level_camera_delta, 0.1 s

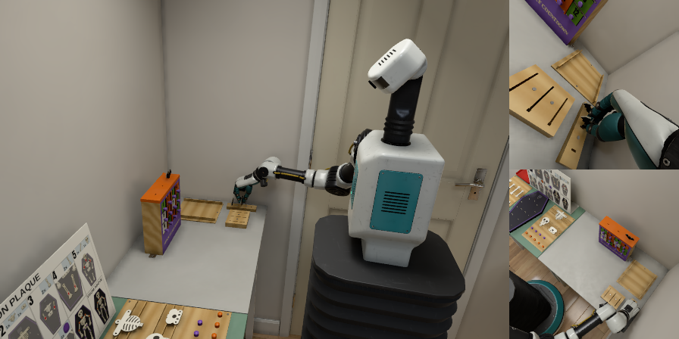R -17 779 1497, -9 98 18, -99 -10 10, 0, tips 15 38 125, 24 53 126, 6 53 126, -10 40 66, -21 39 60. Base. Camera 831, 2 39 92, 100 -5 0

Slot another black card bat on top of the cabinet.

R496457496500501501499t502517494i499496497m500497496r500500497l500500497
